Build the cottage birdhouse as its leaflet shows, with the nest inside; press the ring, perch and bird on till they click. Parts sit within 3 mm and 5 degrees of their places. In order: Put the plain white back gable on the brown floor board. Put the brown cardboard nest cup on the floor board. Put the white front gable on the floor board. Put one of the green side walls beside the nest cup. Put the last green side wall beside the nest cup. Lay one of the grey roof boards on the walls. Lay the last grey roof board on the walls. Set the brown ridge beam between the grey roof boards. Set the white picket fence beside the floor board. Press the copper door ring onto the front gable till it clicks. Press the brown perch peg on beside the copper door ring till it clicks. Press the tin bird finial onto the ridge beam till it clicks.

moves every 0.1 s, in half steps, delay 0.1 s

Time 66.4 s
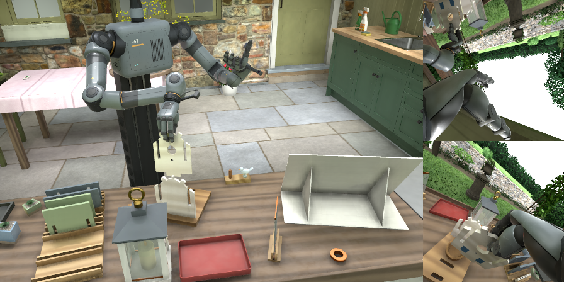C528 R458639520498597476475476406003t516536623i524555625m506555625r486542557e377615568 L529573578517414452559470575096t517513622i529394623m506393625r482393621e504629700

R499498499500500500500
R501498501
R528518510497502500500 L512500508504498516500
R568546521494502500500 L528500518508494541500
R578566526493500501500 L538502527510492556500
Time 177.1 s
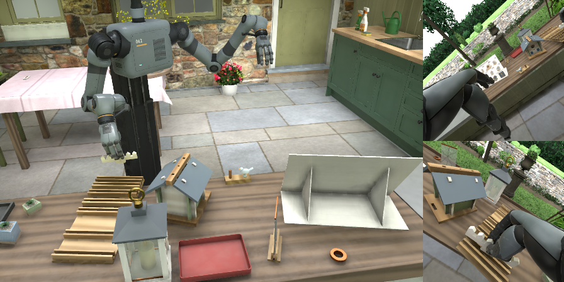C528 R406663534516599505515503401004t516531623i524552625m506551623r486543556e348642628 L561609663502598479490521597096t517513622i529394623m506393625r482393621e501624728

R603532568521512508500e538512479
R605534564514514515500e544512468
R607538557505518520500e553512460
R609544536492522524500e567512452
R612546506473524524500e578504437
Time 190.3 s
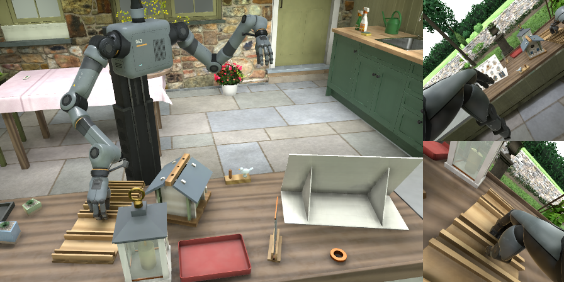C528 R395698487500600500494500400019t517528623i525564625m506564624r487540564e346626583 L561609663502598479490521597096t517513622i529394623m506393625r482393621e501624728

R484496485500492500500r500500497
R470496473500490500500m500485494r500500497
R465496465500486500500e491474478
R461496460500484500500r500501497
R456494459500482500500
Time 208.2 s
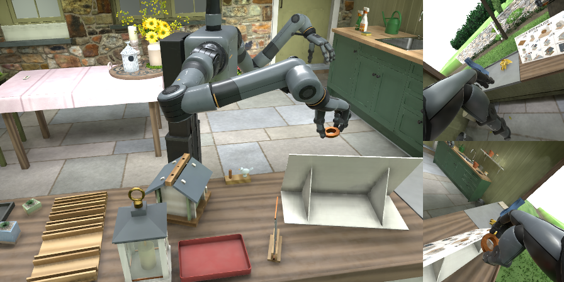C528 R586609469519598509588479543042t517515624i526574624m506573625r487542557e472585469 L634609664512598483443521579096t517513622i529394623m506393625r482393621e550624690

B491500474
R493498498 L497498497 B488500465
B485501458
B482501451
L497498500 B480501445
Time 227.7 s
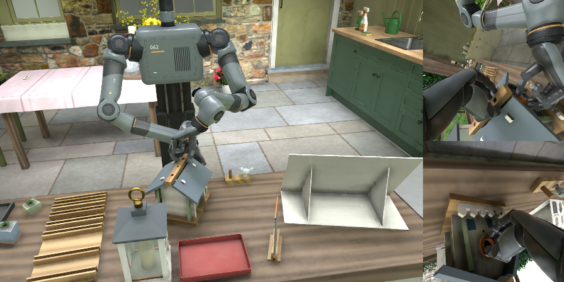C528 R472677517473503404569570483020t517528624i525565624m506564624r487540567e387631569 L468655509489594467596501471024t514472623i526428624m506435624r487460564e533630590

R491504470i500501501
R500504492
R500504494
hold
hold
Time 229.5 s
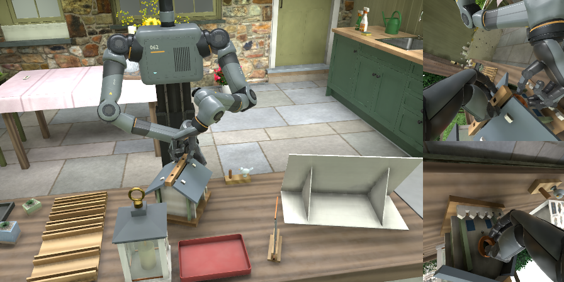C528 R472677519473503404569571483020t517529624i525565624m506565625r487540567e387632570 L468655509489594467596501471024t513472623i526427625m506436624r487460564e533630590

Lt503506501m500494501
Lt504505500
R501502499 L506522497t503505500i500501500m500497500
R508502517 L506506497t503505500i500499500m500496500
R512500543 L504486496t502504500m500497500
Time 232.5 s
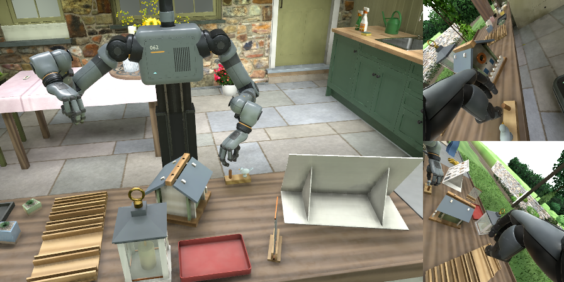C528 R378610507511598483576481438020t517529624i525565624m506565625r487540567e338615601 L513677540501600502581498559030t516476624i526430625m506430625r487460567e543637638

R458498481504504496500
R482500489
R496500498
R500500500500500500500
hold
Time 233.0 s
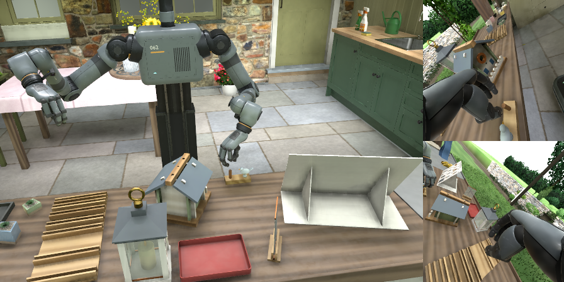C528 R367609503515598486573479435020t517529624i525565624m506565625r487540567e337613598 L514677540501600502581498559030t516476624i526430625m506430625r487460567e543637638

hold
hold
R501500501
L499510501499498501500
L498528504496496501500
L498542504e481508515
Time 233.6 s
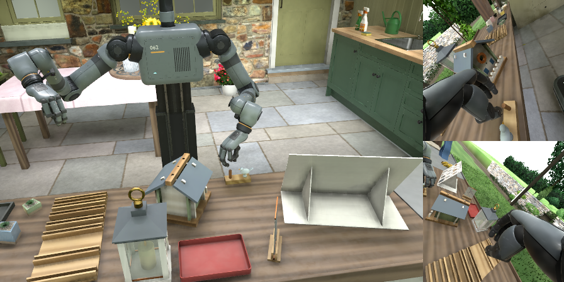C528 R367609503516598486573479435020t517529624i525565624m506565625r487540567e337613598 L513678540501600501581499559030t516476624i526430625m506430625r487460567e542637639

L499548501
L499544501
L500532500
L501520499
hold
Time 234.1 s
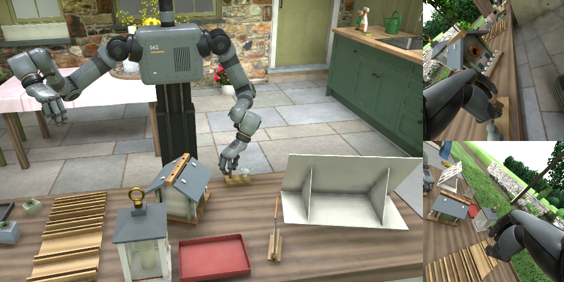C528 R367609503516598486573479435020t517529624i525565624m506565625r487540567e337613598 L513689541500600500580500560030t516476624i526430625m506430625r487460567e539639640

hold
hold
L500502500
L501506499t500497500i500503500m500503500
Lt500494500i500505500m500505500
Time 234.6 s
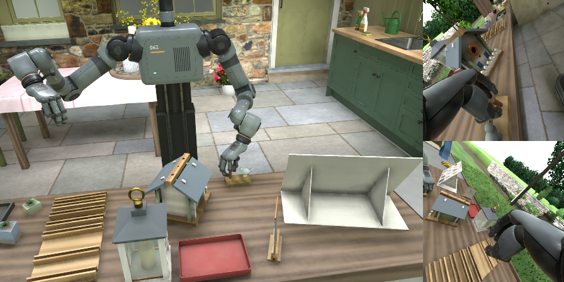C528 R367609503516598486573479435020t517529624i525565624m506565625r487540567e337613598 L513691541501600500580500560029t516476624i526430625m506430625r487460567e539639640

Li500505500m500505500
Lt500496500i500505500m500505500
Lt500496500i500505500m500505500
Lt500496500i500505500m500505500
Lt500496500i499505500m500505500
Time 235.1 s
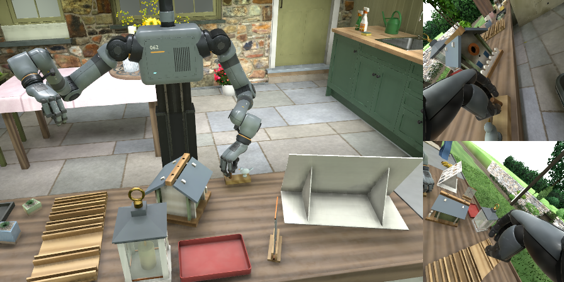C528 R367609503516598486573479435020t517529624i525565624m506565625r487540567e337613598 L513691540501600500580500560014t517468624i525438625m506438625r487460567e539639640

Lt500496500i499506500m500505500
Lt500496500i499506500m500505500
Lt501500500m500506500
Lt501495499i500503499m500502499
Lt502484495i499507497m500505497r500500498
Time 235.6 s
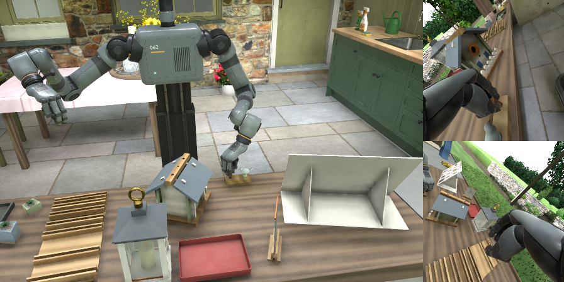C528 R367609503516598486573479435020t517529624i525565624m506565625r487540567e337613598 L513691540501600500580500560006t517467624i524444625m506445625r487460567e539639640

L501500501t503474490i499511495m500508494r500500497
Lt503473489i499513495m500511494
R504500499t500497500i500503501m500503500 L500496500i499514494m500512494r500500497
R523506490504500502500t500491500i501509501m500509500 L500482500i499515494r500500497
R546514479507498505500t500488500i501512500m500511500 L501462501r500500497
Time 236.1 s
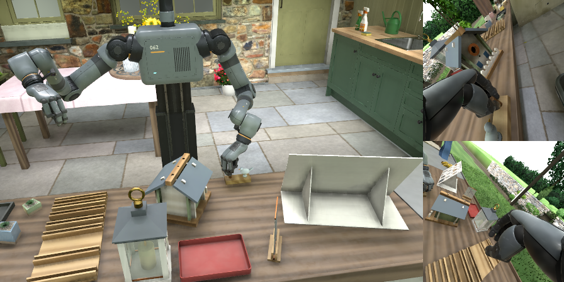C528 R368609502515598487573480435023t517527624i525566625m506567625r487540567e337613598 L513690541501600500580500560002t517463623i524444625m506444624r487460563e539639640

R569530472507496507500 L504444504500504494500r500500497
R586546470507496510500m500504500 L511434509499512484500
R597550473504494510500 L522446521498520472500r500499497
R604550480502492509500 L530470532497528462500
R608548488501490510500 L535488538498534456500e538474512
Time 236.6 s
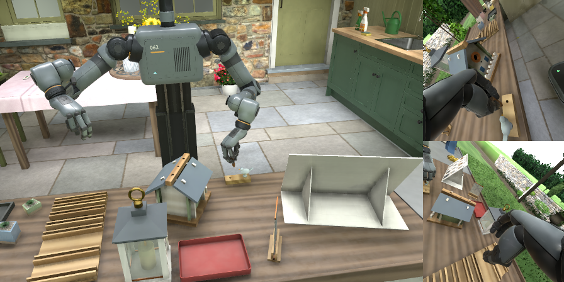C528 R390620495508599494577490437044t517517624i526577624m506577625r487540567e340612589 L517676544516599498585487551002t516463623i524444625m506445624r487459558e545635640

R611542491500488511500 L539498540499538455500r500499499e538472512
R613538496497488511500 L539500540499540455500
R616534499494486511500 L539502537502540455500
R616530505491484511500e547520462 L537500534502540455500
R615528513490484509500 L535498533502540455500
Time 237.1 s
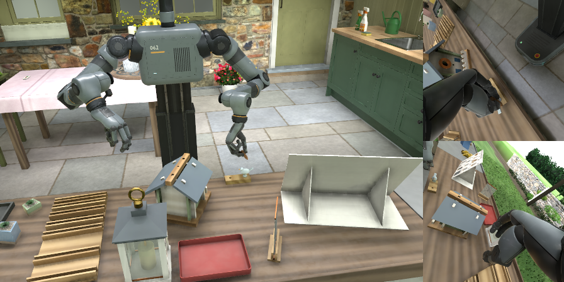C528 R420631494498600492585498447044t517516624i526577624m506577625r487540567e348615577 L529675554553583484585450519002t516463623i524444625m506445624r487458557e556627644

R617524521487484509500 L533496530503542456500
R615520525487482509500 L530492527503542459500
R615518530486482508500 L526490522503542459500
R610520534484482506500 L523490517505542458500
R600520538484482506500 L518486511505542458500
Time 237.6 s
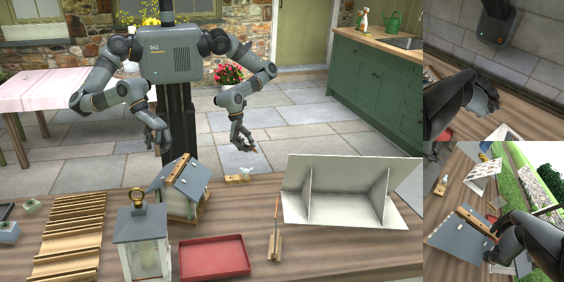C528 R451637501491597479592500461044t517516624i526577624m506577625r487540567e363619567 L538672561571558460559420487002t516463623i524444625m506445624r487458557e565616645

R588522536484482506500 L512484508505540458500
R564522528487486504500 L507484505506540456500
R540522520493492501500 L500486500506542456500
R518514511497496500500 L492484494506542456500
R504506504 L486484488506540456500
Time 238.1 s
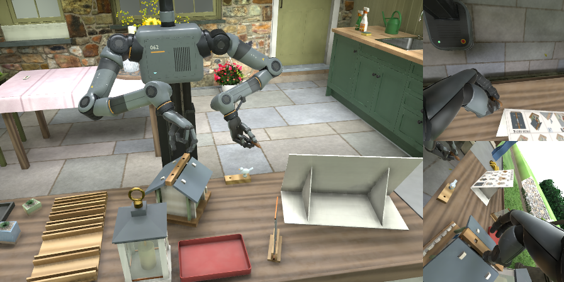C528 R470642508490594468596501472044t517516624i526577624m506577625r487540567e373623564 L540667561568533434513406467002t516463623i524444625m506445624r487458557e569610640

L479486484505540458500
L471488480506540456500
L461490476505540455500
L456492470505540455500
L448496467503538453500
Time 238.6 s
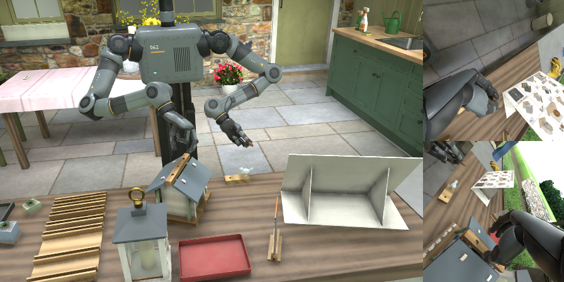C528 R470643509491594468596500473044t517516624i526577624m506577625r487540567e373623565 L532663554547513412461414467002t516463623i524444625m506445624r487458557e568614631

L441498465502538455500
L432502462502538455500
L425508460502536452500
L418514458501536453500
L413520455501536453500e451532447
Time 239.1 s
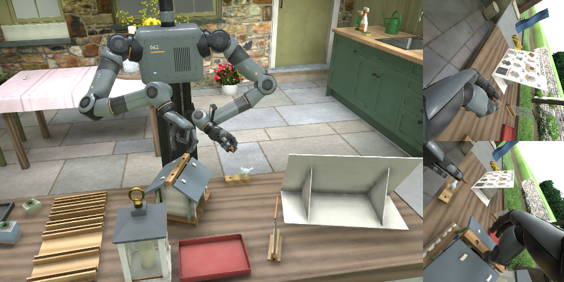C528 R470643509491594468596500473044t517516624i526577624m506577625r487540567e373623565 L512663543516501401420442486002t516463623i524444625m506445624r487458557e559623616

L407528455499536452500e442540461
L404536458496534452500e437536460
L404546461496532455500
L410558464496528457500
L426566470497524467500
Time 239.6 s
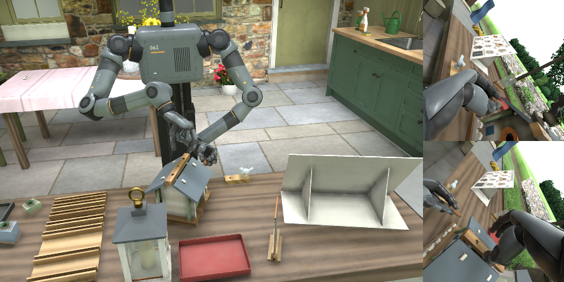C528 R470642509491594468596500473044t517516624i526577624m506577625r487540567e373623564 L486673531484499401403483516002t516463623i524444625m506445624r487458557e543632603

L449564477498516477500
L467552484501510486500
L482534492502506493500
L494516497
hold
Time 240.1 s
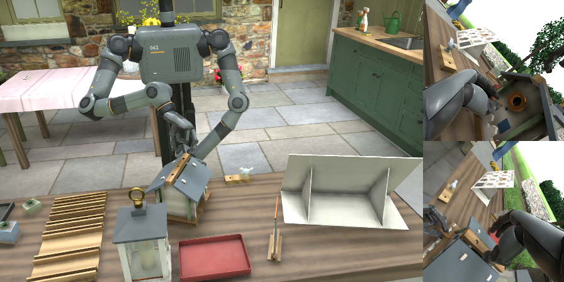C528 R470643509491594468596500473044t517516624i526577624m506577625r487540567e373623564 L474686526473500404404500527002t516463623i524444625m506445624r487458557e527637598

hold
hold
L500500500
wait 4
R500498503
R498496504
hold
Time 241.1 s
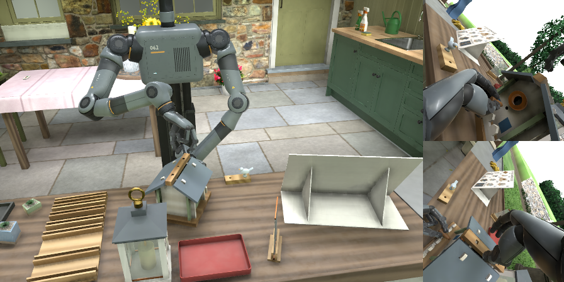C528 R470642509491594468596500473044t517516624i526577624m506577625r487540567e373623564 L474687526473501404404500527002t516463623i524444625m506445624r487458557e527637598

hold
hold
R501520501501498499500
R501538501
R499544501500498497500
R499540501
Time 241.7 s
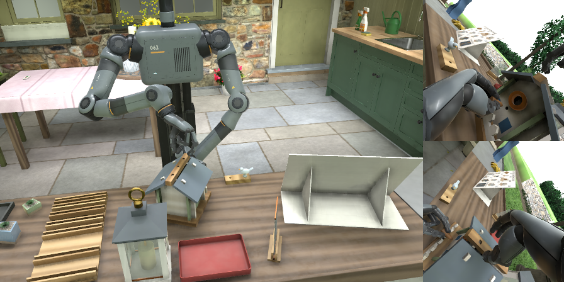C528 R470646509491594468596500473044t517516624i526577624m506577625r487540567e373624566 L474687526473501404404500527002t516463623i524444625m506445624r487458557e527637598

R500536500
R501528501
R501514501
R500504500
hold
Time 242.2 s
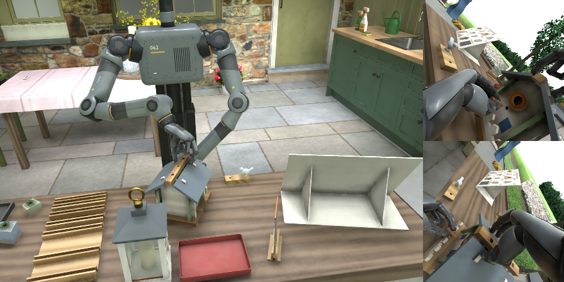C528 R470655509493595468597499474044t517516624i526577624m506577625r487540567e372627569 L474687526473501404404500527002t516463623i524444625m506445624r487458557e527637598

hold
Rt500507500i500496500m500495500
hold
Ri500496500m500495500
Rt500505500i500501500m500495500
Ri500501500m500495500
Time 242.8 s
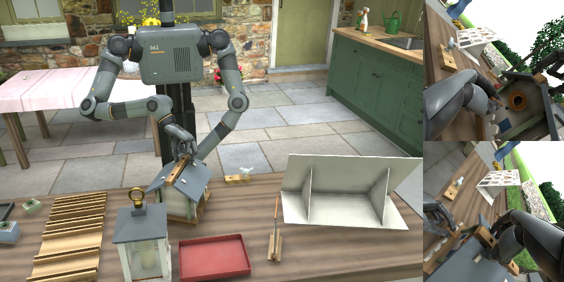C528 R470654509493594468597499474033t517523624i526574624m506571625r487540567e372627569 L474687526473501404404500527002t516463623i524444625m506445624r487458557e527637598

Rt500504500m500495500
Rt500505500m500495500
Rm500495500
Rt500505500m500495500
Rt500504499i500498500m500498499
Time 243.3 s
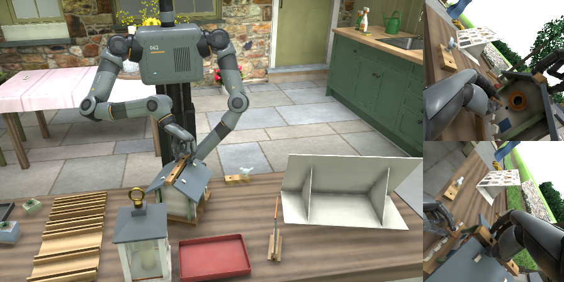C528 R470654509493594468597499474026t517528624i526575624m506564625r487540567e372627569 L474687526473501404404500527002t516463623i524444625m506445624r487458557e527637598

R500504500t501507498i500497500m500497498r500500499
R500510500t501510498i500495500m500495498r500500498
R500514500t501508498r500500497
R500520500m500496499
R500526500
R499528499
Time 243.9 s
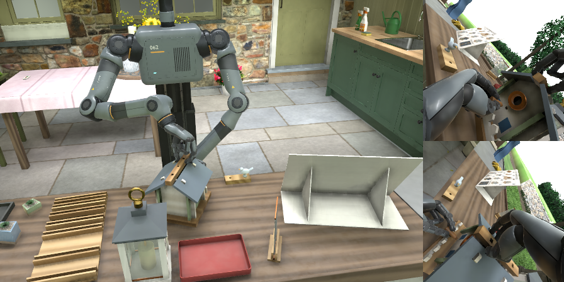C528 R470654510493594467597498474024t516527624i526573625m506563625r487540564e372627569 L474686527473501404404500527002t516463623i524444625m506445624r487458557e527637598

R499530499
R497532497
R497534497
hold
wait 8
L496502487499500499500
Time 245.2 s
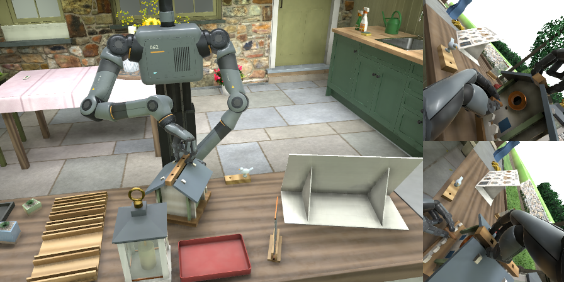C528 R470655510493594467596497474025t514526624i526573625m506563625r487540564e372627569 L474686527473501404404500527002t516463623i524444625m506445624r487458557e527637598

L492502477497498500500
L490502474499496501500
L491502476
R496534498 L494502479
L497502481
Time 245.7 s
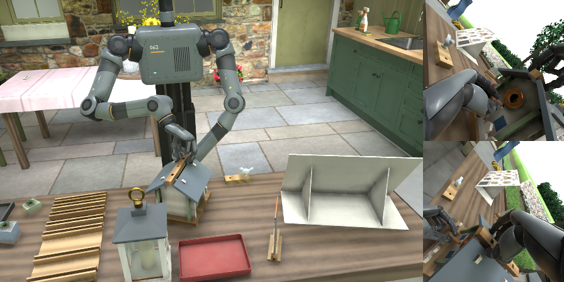C528 R470655510493594467596498474025t514526624i526573625m506563625r487540564e372627569 L472686522475499403403501525002t516463623i524444625m506445624r487458557e523637597

hold
hold
hold
L500504492t503471486i499518492m500514493
L499504490t503469485
L499502490m500515492
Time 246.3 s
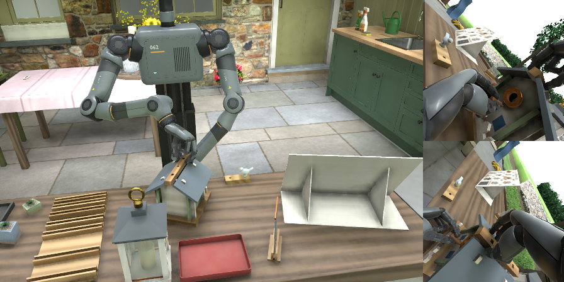C528 R470655510493594466596497474025t514526624i526573625m506563625r487540564e372627570 L472686521475499403403500525002t516463623i524444625m506445624r487458557e522637596

Li498519492
L499502490
hold
L499502493
L499504493
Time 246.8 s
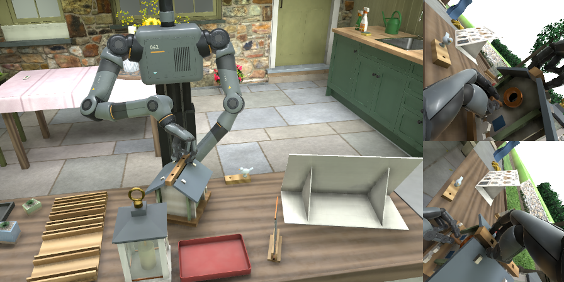C528 R470655510493594466596497474025t514526624i526573625m506563625r487540564e372627570 L472686521475499403403500525001t515462623i524445625m506444625r487458557e522637596

L500504494
L502500496
L500500494
R496536496 L498502491t504476489i499515493m500513493r500499499
Lt504477491i499514494m500512494
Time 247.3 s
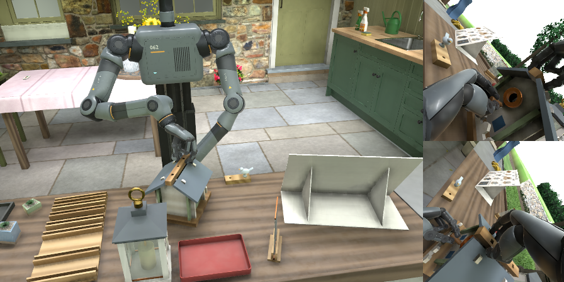C528 R470655510493594466596497474025t514526624i526573625m506563625r487540564e372627570 L472686521475500403403500525001t515462623i524445625m506444625r487458557e522637596

L499502490t505474489i499516493m500513493
Lt505471486i499517492m500515492
L498502489t506469485i499518492
hold
L497502494499500501500
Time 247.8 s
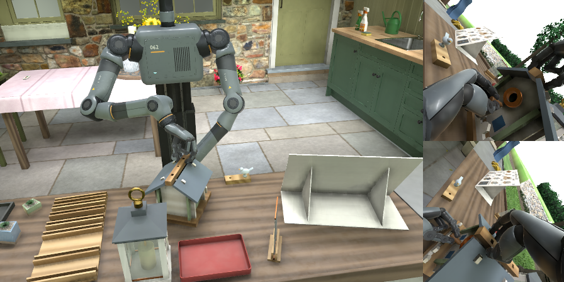C528 R470655510493594466596497474025t514526624i526573625m506563625r487540564e372627570 L472686521475500403403500525001t516462623i524445625m506444625r486457556e522637596

hold
L499504490
L498504489
L498502489
hold
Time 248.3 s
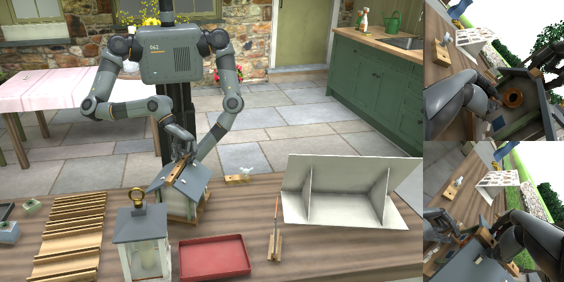C528 R470655510493594466596497474025t513526624i526573625m506562625r487540564e372627570 L471686521475499403403500525001t516462623i524445625m506444625r486457556e521638596

L498502486
hold
L498502486
L496504484501500499500
hold
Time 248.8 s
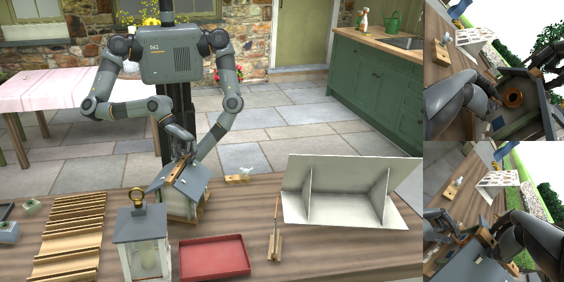C528 R470655510493594466596497474025t513526624i526573625m506562625r487540564e372627570 L471686521475499403403500525001t516462623i524445625m506444625r486457556e521637596

L498502483
L498502483
L497502481500500500500
hold
L497502481
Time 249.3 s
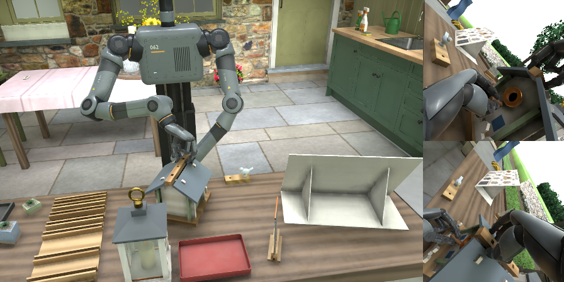C528 R470655510493594466596497474025t513526623i526573625m506562625r487540564e372627570 L471686520476499403403501524001t516462623i524445625m506444625r486457556e521638596

L498504483499500501500
hold
L498502483
hold
L497502481
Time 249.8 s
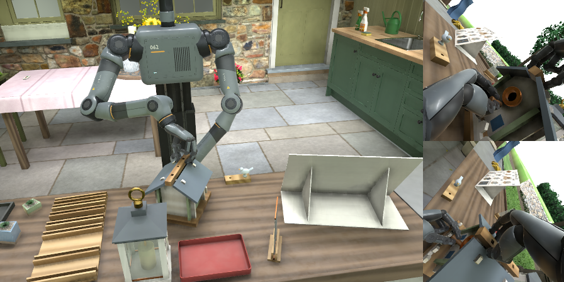C528 R470655510493594466596497474025t513526623i526573625m506563625r487540564e372627570 L471686519476498403403501524001t516462623i524445625m506444625r486457556e520638595

L499504493
hold
L500504492
hold
hold
R496532498
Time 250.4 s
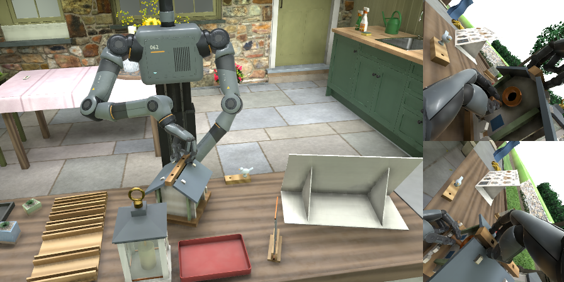C528 R470655510493594466596497474025t513526623i526574625m506563625r487540564e372627570 L471686520476498403403501524001t516462623i524445625m506444625r486457556e520638596

R497530497 L502504493t505477491i499514494m500512494
R496528496t504506499i500497499m500500499r500500501 Lt501492497i500505498m500504498
Rt504500500i500498500m500506500r500500502 Lt500501500i500499500m500499500
Rt504496500i500498500m500509500r500500503 Li500499500
Rt504495500 Lt500501500i500498500m500498500
Rt505496500m500506500 Lt500501500i500498500m500497500
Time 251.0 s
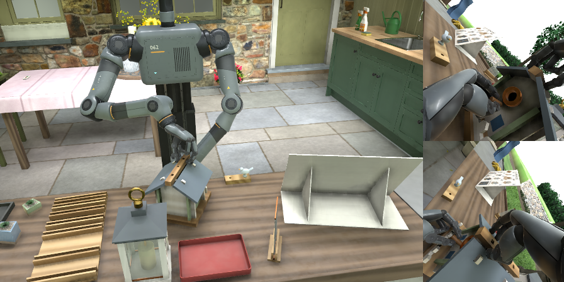C528 R470655510494594467597497474031t514524623i526574625m506569624r487540566e372627570 L471686519476498403403500524006t516465623i524443625m506443625r486457556e520638596

Rt505497500i500498500m500502500 Lt500505500i501494500m500494500r500501502
Lt501511500i501487500m500490500r500502506
Ri500498500 Li501491500r500503506
Rt502501500 Lt501505500r500502506
Ri500498500 Lr500501505
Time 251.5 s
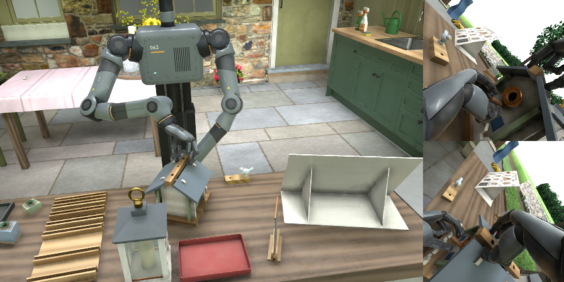C528 R470655510495594467597496474037t517519623i526573624m506572624r487540567e372627570 L471686519476498403403500524027t517475624i525431625m506433625r487460562e520638596

Rt502502501i500497501 Lt500499500i500501500r500500504
Rt501503501
hold
R493524498t501500500i500501500m500503500 L500502500
R494508497 L505502514
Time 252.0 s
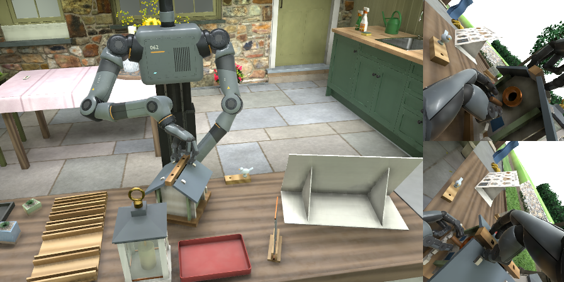C528 R470655510495594467597496474037t517520624i526573625m506572624r487540567e372627570 L471686519476498403403501524026t517475623i525432625m506432625r487460566e520638596

R494488497i500501500 L510502532
R499462496 L514502544
R497442494501500501500t499499500 L518496552t500502500i500497500m500498500
R473450479510496505500i500501499 L523474558498498507500t500508500i501492500m500492500
R444468459520492506500 L529450555499494517500
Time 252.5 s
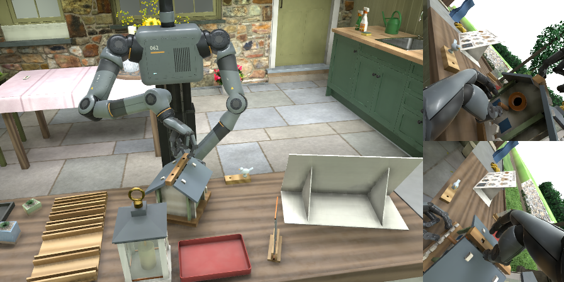C528 R469647508493595469597499475039t518519624i526574625m506575624r487540567e372625567 L475686530476498403403500524029t517476624i526430625m506431625r487460566e525638599

R419496444527490503500i500501500 L537436537497490532500e560488529
R405520438530486497500 L542430519494484546500e553492540
R396526440529484484500 L545438513492480553500e540500555
R393520446527484473500 L547450516489478556500e528504563
R399510452520488460500e478500515 L549462520488478558500
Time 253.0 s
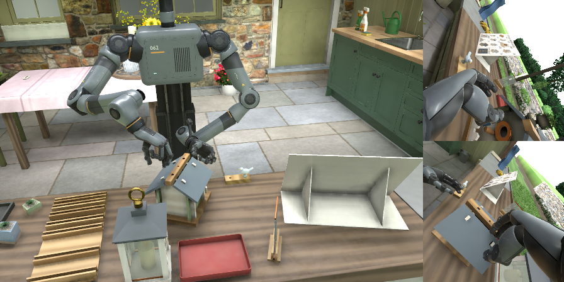C528 R445648494500600492599499487040t517519624i526575625m506575624r487540567e364616563 L486669538492489401408464512042t517483623i526424625m506424625r487460566e540636610

R408500456512490454500e489508515 L549470520486476556500
R427502464505494458500 L547476519485474555500
R448504469500498465500 L547480519485472555500
R467508482497500476500 L546484520484472553500
R481508491496500484500 L544484522482472552500
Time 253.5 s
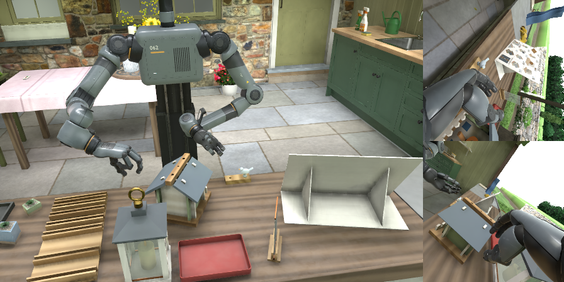C528 R426649483537593500593463493040t517519624i526575625m506575624r487540567e361617566 L500661544525479405437422501042t517483623i526424625m506424625r487460566e545636622

R490506495 L543486520481470550500
L542490519481468550500
R500500500500500500500 L537492517480468549500
L536492516478468547500
L533492516477468546500
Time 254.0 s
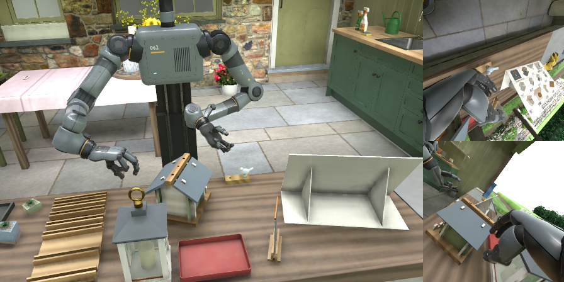C528 R425650482541591499591459493040t517519624i526575625m506575624r487540567e362618566 L513658550560482422479402506042t517483623i526424625m506424625r487460566e546636633

L532494514477466546500
L531496513477464546500
L528496510475466544500
L525496507475466544500
L522496504477464543500
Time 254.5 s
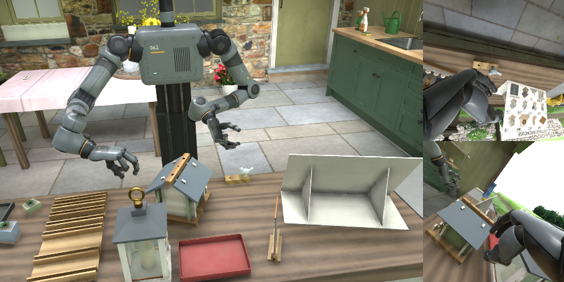C528 R425650482541591499591459493040t517519624i526575625m506575624r487540567e362618566 L521657554584497446513404525042t517483623i526424625m506424625r487460566e544636642

L521496502476464541500
L520496501473462541500
L519498497473462541500
L514498492474462540500
L513498491474464540500
